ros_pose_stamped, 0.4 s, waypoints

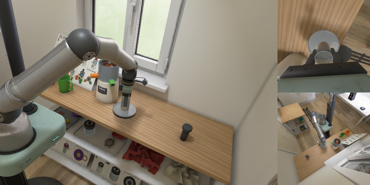R 299 473 123, 0 0 -100, 42 -91 0, 48. Camera 656 -303 749, -29 79 -54, 89 43 14
pose: {position: {x: 0.2991, y: 0.4735, z: 0.1230}, orientation: {x: 0.976, y: 0.216, z: -0.001, w: 0.001}}
gripper: {position: 0.0479}

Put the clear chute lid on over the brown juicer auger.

pose: {position: {x: 0.2774, y: 0.5043, z: 0.2613}, orientation: {x: 0.913, y: 0.408, z: 0.000, w: 0.001}}
gripper: {position: 0.0392}
